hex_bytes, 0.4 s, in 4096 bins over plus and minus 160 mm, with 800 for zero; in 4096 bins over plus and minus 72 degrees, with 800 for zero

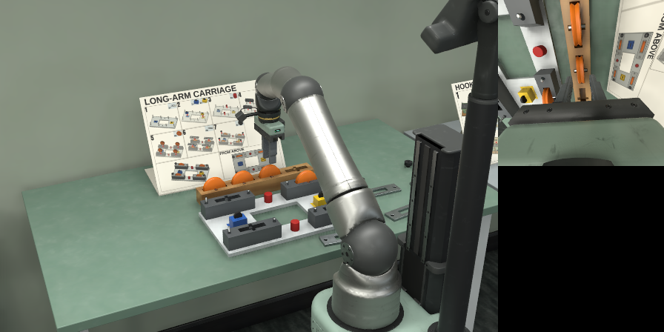R 40 853 1762, 0 100 0, -41 0 91, 32. Base. Camera 959, -1 45 89, 100 3 0

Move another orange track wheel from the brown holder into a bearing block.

8007EF9AB801801807B51800800800
